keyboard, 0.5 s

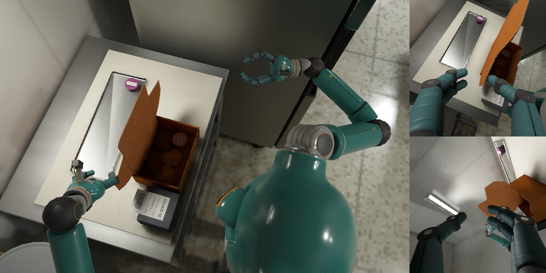R 149 947 644, -99 -9 -10, -3 84 -54, 37, tips 0 -29 145, 12 25 146, -12 25 146. L -274 891 257, 4 82 57, 99 -10 7, 37, tips 0 27 146, 12 -26 147, -12 -27 146. Base. Camera 1186, 1 92 39, 100 -1 0

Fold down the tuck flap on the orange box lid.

R> a98 f9 w16 k38 e2 j4 x1 thumb 0 2 -1 index 0 0 -1 middle 0 0 -1 L> a10 r40 w105 i14 q7 j7 x1
